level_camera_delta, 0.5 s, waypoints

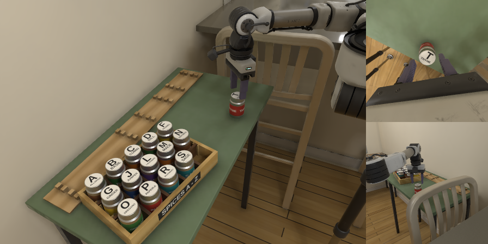R 148 484 762, 0 100 2, -28 -2 96, 58. Base. Camera 585, -4 62 78, 100 7 0

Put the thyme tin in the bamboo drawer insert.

R500526501500500500476 B500500500
